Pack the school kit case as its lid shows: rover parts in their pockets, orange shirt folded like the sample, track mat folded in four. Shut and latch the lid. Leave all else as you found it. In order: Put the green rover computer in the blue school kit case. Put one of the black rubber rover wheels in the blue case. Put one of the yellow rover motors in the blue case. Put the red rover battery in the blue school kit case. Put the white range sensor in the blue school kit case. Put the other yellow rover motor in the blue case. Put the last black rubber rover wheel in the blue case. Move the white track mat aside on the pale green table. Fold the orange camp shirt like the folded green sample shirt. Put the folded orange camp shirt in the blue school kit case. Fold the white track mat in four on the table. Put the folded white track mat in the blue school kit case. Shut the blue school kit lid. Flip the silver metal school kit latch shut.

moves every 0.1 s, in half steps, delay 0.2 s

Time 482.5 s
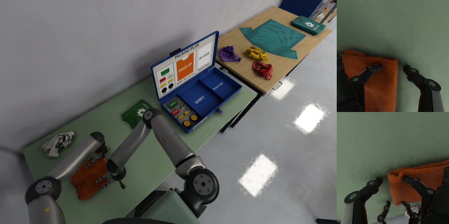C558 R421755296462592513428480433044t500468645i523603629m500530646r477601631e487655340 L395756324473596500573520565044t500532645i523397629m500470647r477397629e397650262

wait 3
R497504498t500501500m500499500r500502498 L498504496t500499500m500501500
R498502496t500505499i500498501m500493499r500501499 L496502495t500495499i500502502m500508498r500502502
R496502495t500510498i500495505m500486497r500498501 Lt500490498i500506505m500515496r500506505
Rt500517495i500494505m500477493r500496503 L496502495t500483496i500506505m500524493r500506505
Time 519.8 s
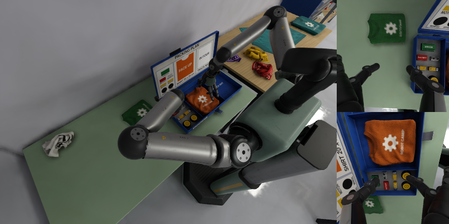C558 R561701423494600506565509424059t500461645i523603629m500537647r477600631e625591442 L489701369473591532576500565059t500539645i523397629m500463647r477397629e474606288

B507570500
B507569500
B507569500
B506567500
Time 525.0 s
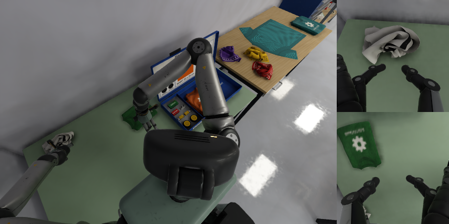C558 R469701359494600506565508424059t500461645i523603629m500537647r477600631e533591378 L338744331454577545574505567034t500528644i523398630m500476646r477398630e378639238

hold
hold
Li500498498
L500498500
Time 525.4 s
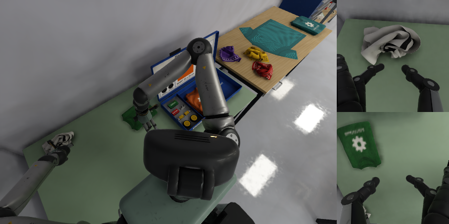C558 R469701359494600506565509424059t500461645i523603629m500537647r477600631e533591378 L338744331454576545574505567038t500529645i523399631m500473647r477398630e378640238

hold
hold
hold
L486502492501490498500t500503500m500497500
L468508483501478496500t500505500m500496500
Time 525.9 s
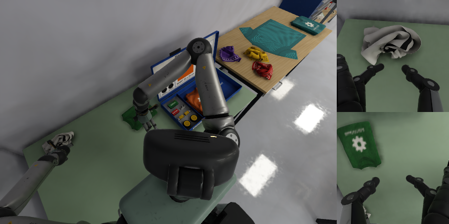C558 R469701359494600506565508424059t500461645i523603629m500537647r477600631e533591378 L338744331454576545574505567039t500529645i523399631m500473647r477398630e378640238

L463510479501474496500t500504500m500496500
L463512479501474496500
L461510478501474496500
L463510479501476496500
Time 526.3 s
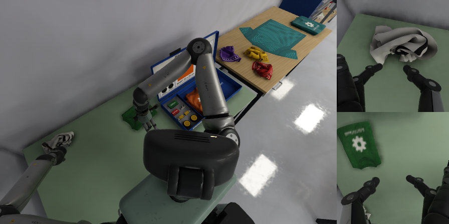C558 R469701359494600506565508424059t500461645i523603629m500537647r477600631e533591378 L329747327449578537561502579046t500533645i523399631m500469647r477398630e379642240

L477514487501486498500
L487516498
L492518501
L492518501500500500500
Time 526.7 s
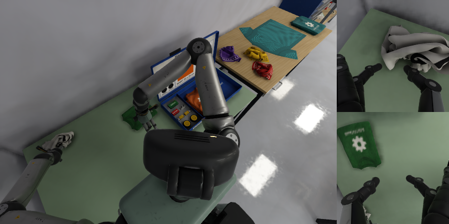C558 R469701359494600506565509424059t500461645i523603629m500537647r477600631e533591378 L323750324447579532552500586047t500533645i523399631m500468647r477398630e379646243

L492518501
L492516501
L497508500
hold
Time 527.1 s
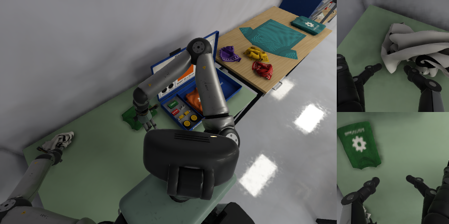C558 R469701359494600506565509424059t500461645i523603629m500537647r477600631e533591378 L320755325447579532552500586047t500533645i523399631m500468647r477398630e380649246

hold
hold
hold
L503500500
L503502500
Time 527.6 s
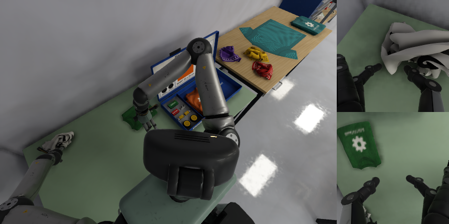C558 R469701359494600506565509424059t500461645i523603629m500537647r477600631e533591378 L320755325447579532552500586047t500533645i523399631m500468647r477398630e381649246

L503502500
L501500498
L501500498
L503502500
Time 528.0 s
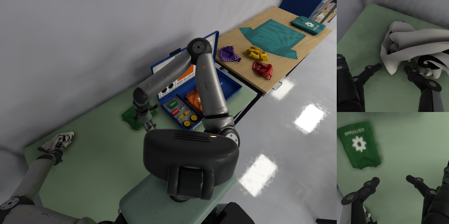C558 R469701359494600506565508424059t500461645i523603629m500537647r477600631e533591378 L320756325447579532552500586047t500533645i523399631m500468647r477398630e381650246

L503502500
L503500500
L503500500
L503500500
